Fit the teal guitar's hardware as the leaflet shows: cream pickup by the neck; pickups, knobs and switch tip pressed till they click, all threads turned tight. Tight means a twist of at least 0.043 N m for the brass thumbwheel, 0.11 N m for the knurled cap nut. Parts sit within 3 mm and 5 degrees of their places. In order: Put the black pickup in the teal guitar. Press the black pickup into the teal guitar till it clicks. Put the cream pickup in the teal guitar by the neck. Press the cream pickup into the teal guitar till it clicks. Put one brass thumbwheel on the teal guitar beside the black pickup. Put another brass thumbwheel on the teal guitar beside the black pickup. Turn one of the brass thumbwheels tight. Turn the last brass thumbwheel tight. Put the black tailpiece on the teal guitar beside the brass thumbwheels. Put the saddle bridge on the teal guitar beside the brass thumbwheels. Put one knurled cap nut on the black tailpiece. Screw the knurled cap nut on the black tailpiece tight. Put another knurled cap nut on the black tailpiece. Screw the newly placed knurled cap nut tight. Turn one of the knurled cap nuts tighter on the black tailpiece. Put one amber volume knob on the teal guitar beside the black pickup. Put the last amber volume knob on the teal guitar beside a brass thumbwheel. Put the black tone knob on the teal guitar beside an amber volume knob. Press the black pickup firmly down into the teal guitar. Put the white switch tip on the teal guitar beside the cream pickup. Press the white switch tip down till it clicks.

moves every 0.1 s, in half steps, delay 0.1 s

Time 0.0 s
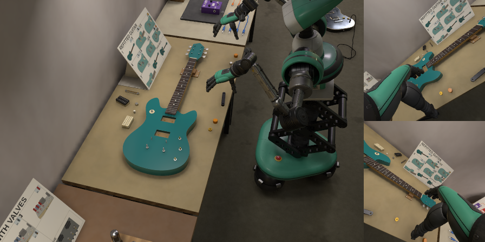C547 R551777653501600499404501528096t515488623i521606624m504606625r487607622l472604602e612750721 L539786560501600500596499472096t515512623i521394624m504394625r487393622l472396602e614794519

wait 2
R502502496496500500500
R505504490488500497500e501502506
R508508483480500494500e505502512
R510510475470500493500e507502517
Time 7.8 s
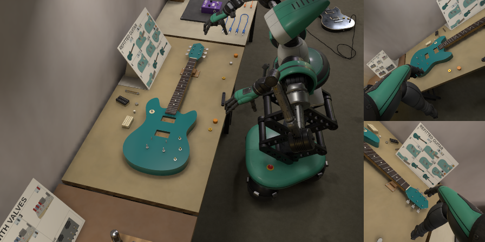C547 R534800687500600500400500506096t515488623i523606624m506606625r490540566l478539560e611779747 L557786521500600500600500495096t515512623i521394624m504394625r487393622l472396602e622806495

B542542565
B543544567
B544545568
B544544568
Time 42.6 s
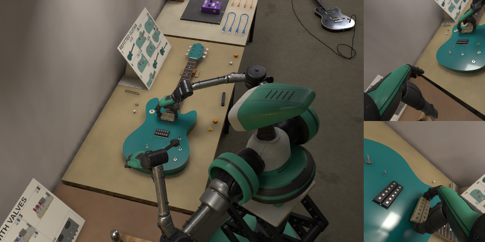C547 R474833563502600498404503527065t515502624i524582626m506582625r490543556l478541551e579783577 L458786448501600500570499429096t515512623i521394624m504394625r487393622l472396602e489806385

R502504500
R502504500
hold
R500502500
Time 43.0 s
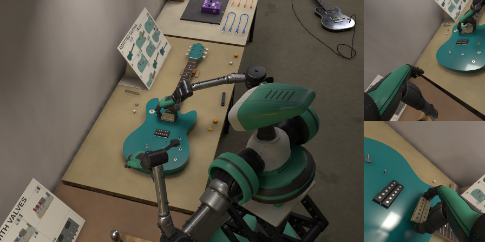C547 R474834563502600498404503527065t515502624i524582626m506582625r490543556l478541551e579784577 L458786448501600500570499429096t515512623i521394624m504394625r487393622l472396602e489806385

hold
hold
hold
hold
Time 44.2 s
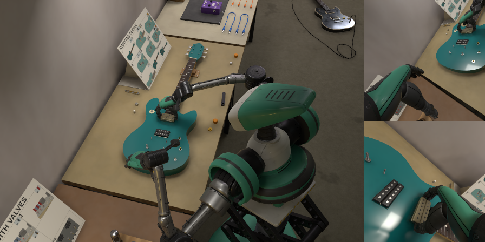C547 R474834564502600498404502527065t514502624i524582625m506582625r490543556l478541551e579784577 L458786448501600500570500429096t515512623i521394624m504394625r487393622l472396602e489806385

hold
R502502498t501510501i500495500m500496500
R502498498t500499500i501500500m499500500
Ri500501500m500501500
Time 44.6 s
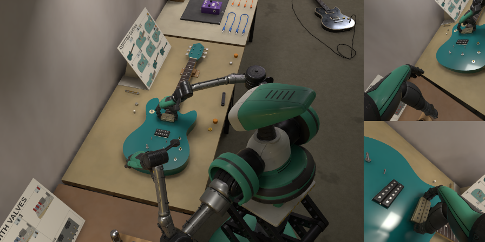C547 R474834563502600498404502527066t514502624i523583625m506583626r490543556l478541551e579784577 L458786448501600500570499429096t515512623i521394624m504394625r487393622l472396602e489806385

Rt500498500i500501500m500501500
Rt500498500i500502500m500502500
R500498500t500497500i500502500m500502500
Rt501496500i500510500m500511500r500500503l500500502
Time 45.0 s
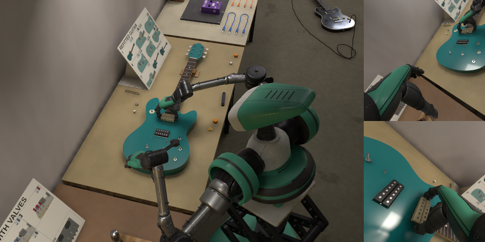C547 R474834563502600498404503527071t514499624i523585625m506585626r490543556l478541551e579784577 L458786448501600500570499429096t515512623i521394624m504394625r487393622l472396602e489806385

Rt501499500m501512499r500499504l500499503
Rt501502500i500506500m501508499r500498507l501498506
Rt500503500m500501500
R500492500t500502500m500498500r500501503l500500503
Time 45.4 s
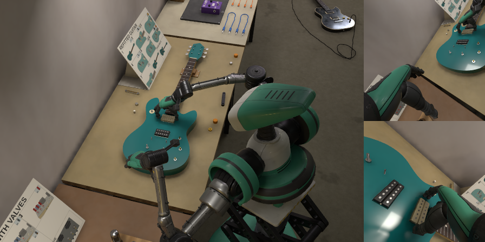C547 R474834563502600498404503527082t515498624i523594626m507596625r490541562l479540556e579784577 L458786448501600500570500429096t515512623i521394624m504394625r487393622l472396602e489806385

R500484500r500500502l500500502e502488500
R494474501m500499500r500500502l500500502e494482495
R486468505
R471474507r500499501
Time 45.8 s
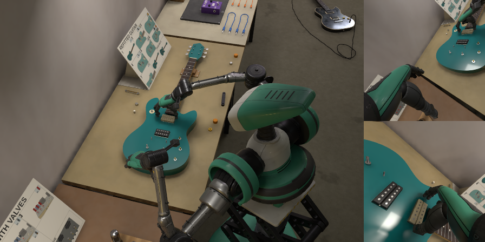C547 R473831564502600498404503527080t515499624i523594626m506594625r490541565l479539559e579782577 L458786448501600500570499429096t515512623i521394624m504394625r487393622l472396602e489806385

R459488510t500502500m500499500r500499501
R459508508t500505500i500496500m500495500
R469520507500500500500
R486524505i500496500
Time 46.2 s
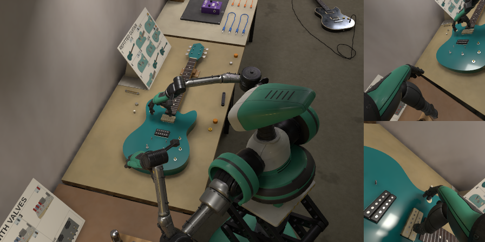C547 R465829565503600498404503527074t515502624i523592626m506591625r490540566l479539559e572782572 L458786448501600500570499429096t515512623i521394624m504394625r487393622l472396602e489806385

R496518502t500505500i500499500m500498500
R500510502t500501500i500499500m500500501
R500506500t500499500m500501500
Rm500501500
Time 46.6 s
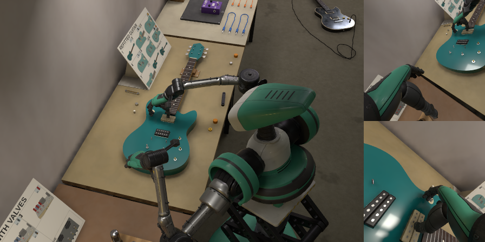C547 R464832566502600498404503527070t515505624i523590626m506589626r490540566l479539559e571784571 L458786448501600500570500429096t515512623i521394624m504394625r487393622l472396602e489806385

hold
hold
R502508500
R502510500
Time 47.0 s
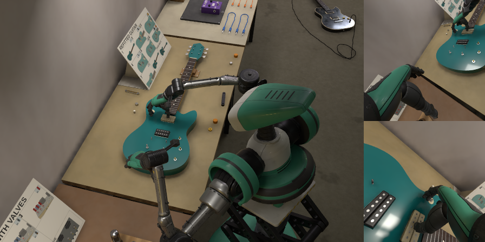C547 R464832566502600498404503527071t515504624i523590626m506590625r490540566l479539559e570784571 L458786448501600500570500429096t515512623i521394624m504394625r487393622l472396602e489806385

R502514500
R502516500
R502518500
R502522500
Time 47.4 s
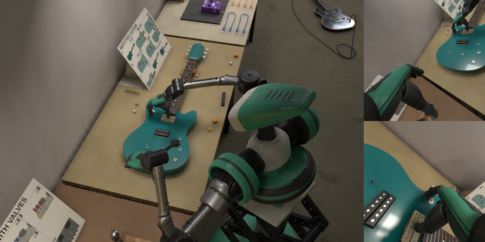C547 R464832566503600498404503527071t515504624i523590626m506590625r490540566l479539559e570785571 L458786447501600500570500429096t515512623i521394624m504394625r487393622l472396602e489806385

R502524500
R502526500t500500501
hold
hold
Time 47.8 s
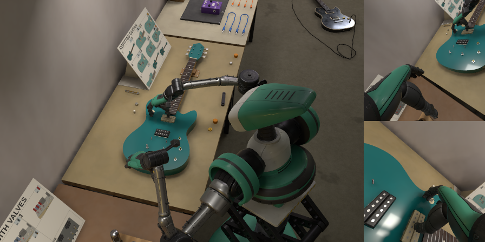C547 R464833566503600497404504527070t514505624i523590626m506590625r490540566l479539559e570785570 L458786447501600500570500429096t515512623i521394624m504394625r487393622l472396602e489806385

hold
hold
Rt501498500
hold
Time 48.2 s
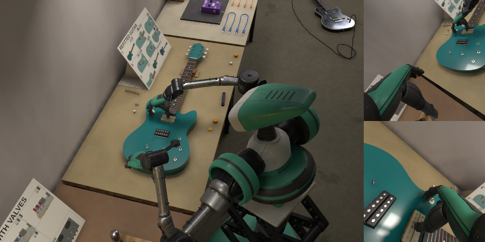C547 R464833566504600497404504527070t514505625i523590626m506590625r490540566l479539559e570785570 L458786447501600500570500429096t515512623i521394624m504394625r487393622l472396602e489806385

Rt502498500
hold
hold
R502518502
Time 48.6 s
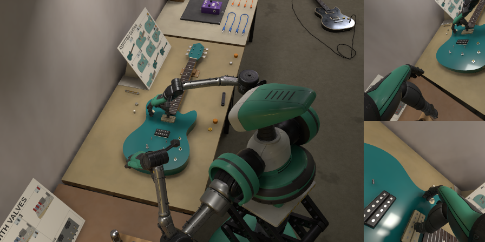C547 R464833566504600497404504527070t514505624i523590626m506590625r490540566l479539559e570785570 L458786447501600500570500429096t515512623i521394624m504394625r487393622l472396602e489806385

R502510502
R502500502
R502486500
R502470500t501497500e504478502
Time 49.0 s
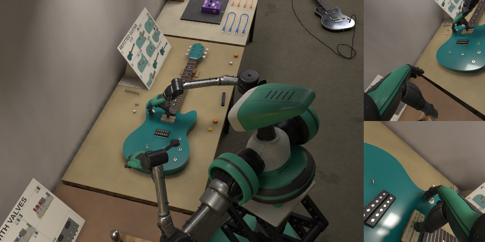C547 R464833566504600498404504527071t516504625i523590626m506590625r490540566l479539559e570785570 L458786448501600500570499429096t515512623i521394624m504394625r487393622l472396602e489806385

R504452498t500499500e506474503
R514434497500496502500t499501500e513470507
R529428495500490500500e529474517
R557436493500478502500e553476535
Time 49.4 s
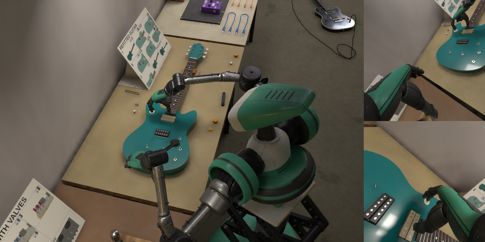C547 R466822565502600498403503525072t515503625i523590626m506590625r490540566l479539559e572781571 L458786447501600500570500429096t515512623i521394624m504394625r487393622l472396602e489806385

R583462487500468500500
R600480485500464502500
R600494485500464502500
R584502485500470500500
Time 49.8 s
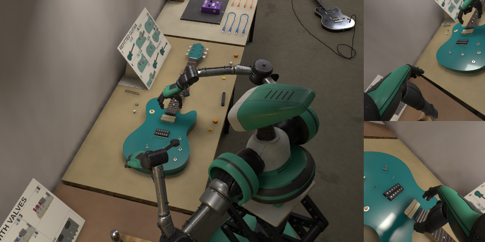C547 R485814562500600500400500502071t515504625i523590626m506590625r490540566l479539559e590779582 L458786448501600500570500429096t515512623i521394624m504394625r487393622l472396602e489806385

R563502490500476498500
R545502492500482498500
R533502495498488500500
R518500496498494500500
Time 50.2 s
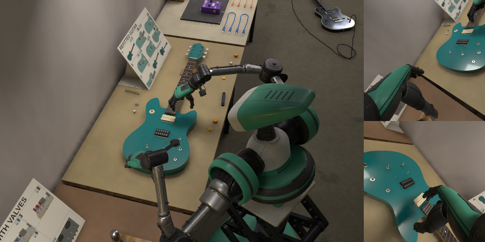C547 R494815561500600501401500489071t515504625i523590626m506590625r490540566l479539559e598780585 L458786448501600500570500429096t515512623i521394624m504394625r487393622l472396602e489806385

hold
hold
hold
hold
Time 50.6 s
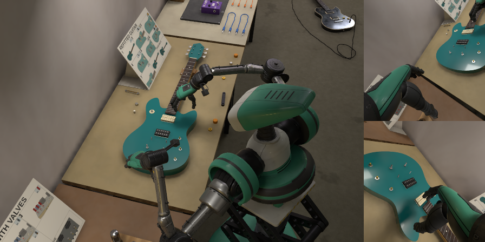C547 R496815560500600500401500488071t515504625i523590626m506590625r490540566l479539559e600781585 L458786448501600500570500429096t515512623i521394624m504394625r487393622l472396602e489806385

hold
Rt500499500i499502500m500494499
Rt500494500i497508500m499478491
Rt500488499i494513499m499459469
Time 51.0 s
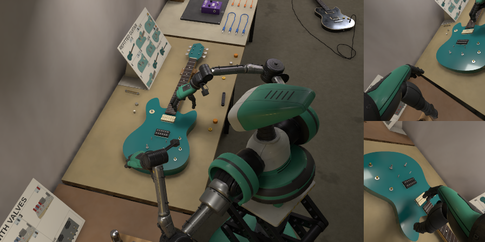C547 R496815560500600500401500488070t515503625i523591626m506586625r490540566l479539559e600781585 L458786448501600500570500429096t515512623i521394624m504394625r487393622l472396602e489806385

Rt500487499i494512498m500463456
Rt500490498i495507498m501480462
Rt500495499
hold
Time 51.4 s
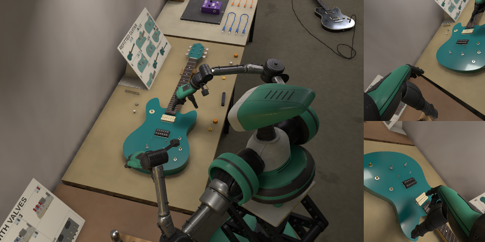C547 R496815560500600500401500488071t515488623i516605624m506544578r490540566l479539559e600781585 L458786448501600500570499429096t515512623i521394624m504394625r487393622l472396602e489806385

Rm500500498
hold
R512500499500496500500t500506502i500488502
R531500495500488500500t500512501i500483498e526496504
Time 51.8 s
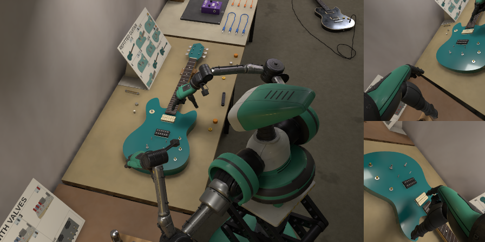C547 R496815560500600500401500487069t515489623i515602624m506544574r490540566l479539559e600781585 L458786448501600500570499429096t515512623i521394624m504394625r487393622l472396602e489806385

R557500491500478500500t500511501i500484495
R581498487500470500500t500510499i500488487
R600506485498464498500t500508495i501489485
R608516484498462498500t500511489i501490490
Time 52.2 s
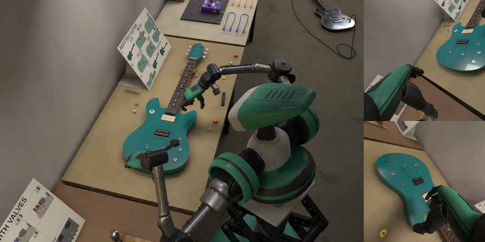C547 R508815558499600501404500472046t515502624i515582615m506544574r490540566l479539559e609782587 L458786448501600500570499429096t515512623i521394624m504394625r487393622l472396602e489806385

R598540485498464498500t501512484i502490496
R577572487498472498500t501510487i501497499
R549590490498482498500t501510493i501496500
R522592496t499501500i500498499e524526496
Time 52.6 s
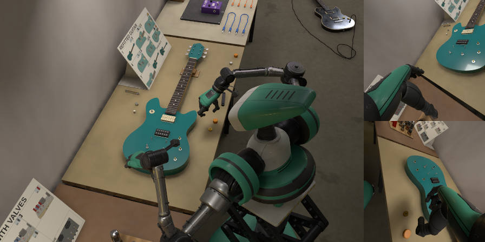C547 R527827555500600500413500451025t517518607i517572608m506544574r490540566l479539559e627790586 L458786448501600500570500429096t515512623i521394624m504394625r487393622l472396602e489806385

R506576499500496500500t499501500i500493499m500500498r500500499l500500499
R500554500t501503499i500499500m501500500r500500501l500499500
R500532498t501505498m500500501r500500501
R500514500t501503499m500500501
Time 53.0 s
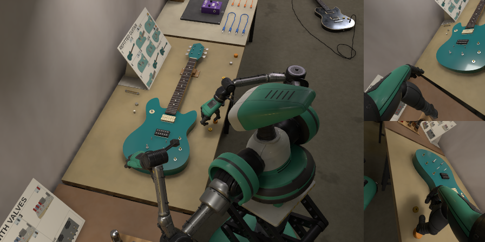C547 R527839555500600500414500449019t517522607i517569608m506544574r490540566l478539559e629793586 L458786448501600500570500429096t515512623i521394624m504394625r487393622l472396602e489806385

R500506500t500502499i500497499m500500499r500500499l501500500
Rt500501500i500501500m500500499r500500499
Rt500501500i500501500m500500501
Rm500500501
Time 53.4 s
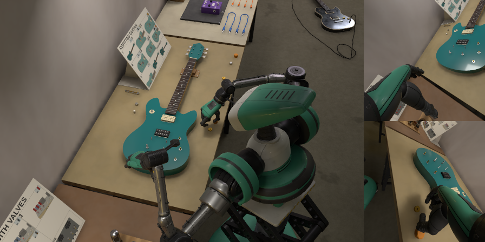C547 R527840555500600500414500450018t517524606i517569607m506544574r490540566l479539559e629793586 L458786448501600500570500429096t515512623i521394624m504394625r487393622l472396602e489806385

hold
hold
R498506498
R497516494
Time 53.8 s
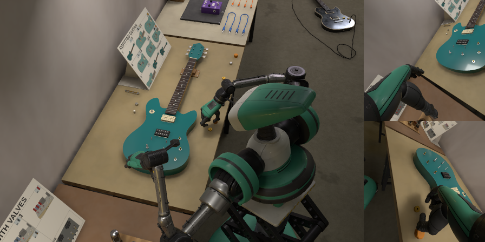C547 R527840555500600500414500450017t517524606i517569607m506544574r490540566l479539559e629793586 L458786448501600500570499429096t515512623i521394624m504394625r487393622l472396602e489806385

R497528494
R499536494
R500538496
R500534498
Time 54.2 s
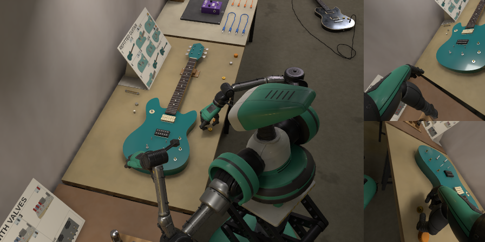C547 R527847554500600500414500450017t517524606i517569607m506544574r490540566l479539559e628796586 L458786448501600500570499429096t515512623i521394624m504394625r487393622l472396602e489806385

R500526500
R500518500
R500508500
R502506500
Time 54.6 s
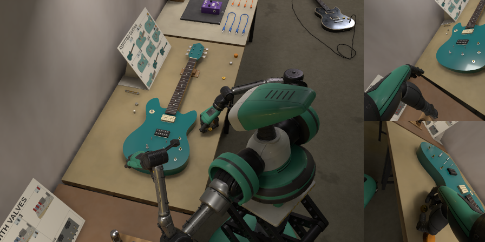C547 R526850554499600500414499450017t517524606i517569607m506544574r490540566l479539559e628797586 L458786448501600500570500429096t515512623i521394624m504394625r487393622l472396602e489806385

hold
Ri499501502
hold
Rt500500501
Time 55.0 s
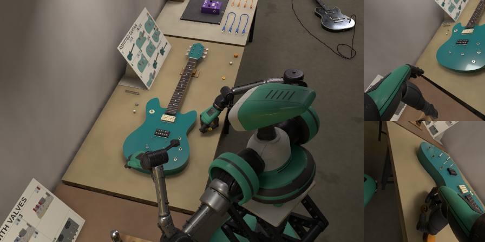C547 R526850554499600500414499450017t517524606i517569607m506544574r490540566l479539559e628797586 L458786448501600500570500429096t515512623i521394624m504394625r487393622l472396602e489806385

hold
R502504500
R502500502i499502502
R504498502500500498500
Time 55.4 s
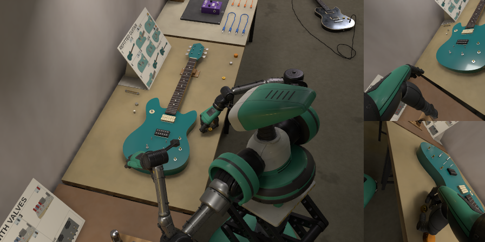C547 R526850554499600500414499450017t517525607i517569607m506544574r490540566l479539559e628797586 L458786448501600500570500429096t515512623i521394624m504394625r487393622l472396602e489806385

R502502502i499502502
Rt501505500i501495501
Ri501495500
Ri501495500
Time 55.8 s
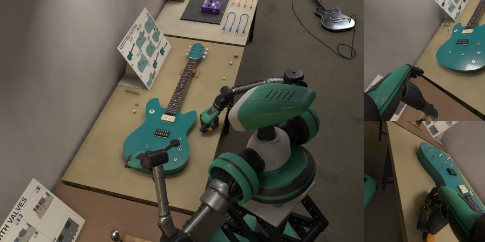C547 R526850554500600500414500450012t517528607i518566608m506544574r490540566l479539559e628797586 L458786447501600500570500429096t515512623i521394624m504394625r487393622l472396602e489806385

R502504500i500495500
Ri500495500
Rt500502499i500495500
Rt500503500i501496501
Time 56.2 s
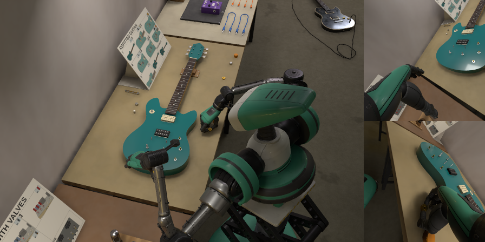C547 R526850554500600500414500450008t518530607i518561607m506543574r490540566l479539559e628797586 L458786448501600500570500429096t515512623i521394624m504394625r487393622l472396602e489806385

Rt500502500i500500501
Rt500501499i500498499m500500499
Rt500502498m500500497r500500497l500500498
Rt501503498i501496498
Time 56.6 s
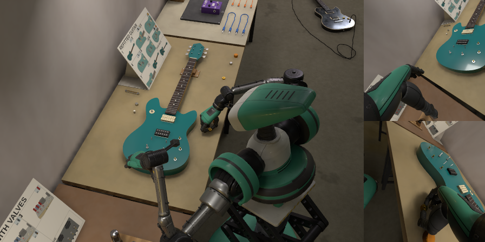C547 R526850554500600500414500450006t517531606i518560607m506544573r490540565l479539559e628797586 L458786448501600500570500429096t515512623i521394624m504394625r487393622l472396602e489806385

Rm500500497r500500497l501500497
Rt500502499m500500497r500500497
Ri500496499m500500497r500500497l500501498
Rm500500497l500501498
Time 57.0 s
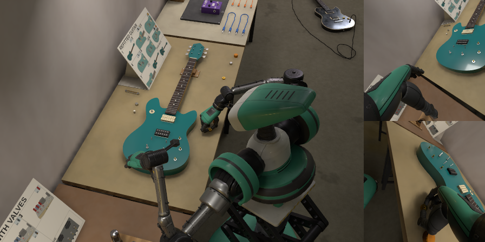C547 R526850554500600500414500450005t518532606i518561607m506544569r490540561l479539555e628797586 L458786448501600500570500429096t515512623i521394624m504394625r487393622l472396602e489806385

R502498500
R502480500m500500497r500501498l500501498
R502452500e502480502
R500416500e500466504
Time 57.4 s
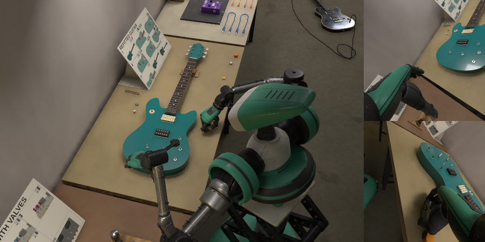C547 R527848554500600500414500450005t518532606i518561608m506544566r490540559l479540553e628797586 L458786448501600500570499429096t515512623i521394624m504394625r487393622l472396602e489806385

R498392500m500501500r500501499e496460504
R488376495500504500500e482458504
R473376486500508500500e463456505
R443404469500516500500e427458504
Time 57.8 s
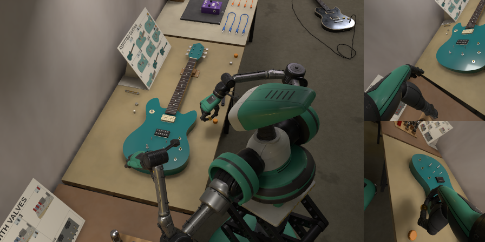C547 R525823553500600500412500452006t518532606i518561608m506544566r490541558l479541553e625787587 L458786448501600500570499429096t515512623i521394624m504394625r487393622l472396602e489806385

R412436452500524500500
R391470440500530500500
R383490435500534500500
R381500433500534502500e374470469
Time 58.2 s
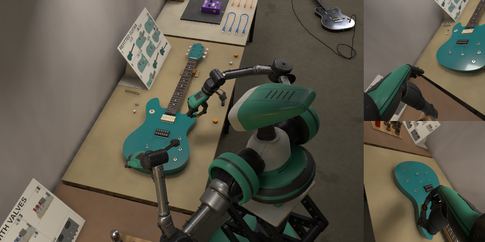C547 R505814543501600500405501469006t518532606i518561608m506545566r490541558l479541553e602781586 L458786448501600500570499429096t515512623i521394624m504394625r487393622l472396602e489806385

R383502433502534502500e379468457
R383506435502534502500e379472443
R387512438502534504500e387482436
R408536450502528504500e413500444
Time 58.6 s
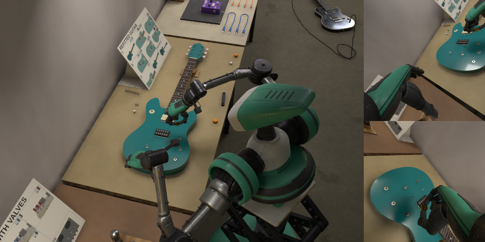C547 R482815530501600500400501492006t518532606i518561608m506545566r490541558l479541553e578775575 L458786448500600500570500429096t515512623i521394624m504394625r487393622l472396602e489806385

R437554464502518504500e441514461
R469556483500510502500
R490546495
R500528502
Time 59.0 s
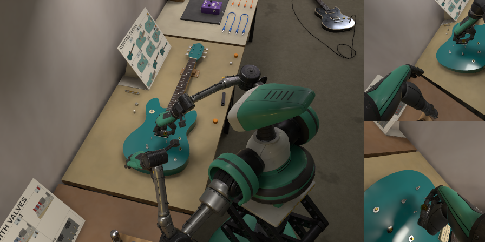C547 R473824525501600500400501501006t518532606i518561608m506545566r490541558l479541553e570777570 L458786448501600500570499429096t515512623i521394624m504394625r487393622l472396602e489806385

R500514500
hold
R500502500
hold
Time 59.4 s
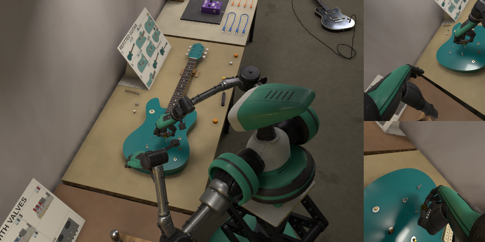C547 R473827525500600500400500501006t518532606i518561608m506545566r490541558l479541553e570779570 L458786448501600500570500429096t515512623i521394624m504394625r487393622l472396602e489806385

hold
hold
R502504500
R504512500
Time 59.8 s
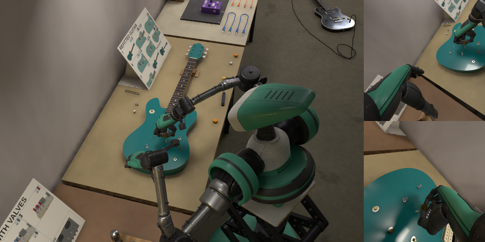C547 R473827525500600500400500501006t518532606i518561608m506545566r490541558l479541553e570779570 L458786448501600500570499429096t515512623i521394624m504394625r487393622l472396602e489806385

R504520500
R504524500
R502520500
R502514500
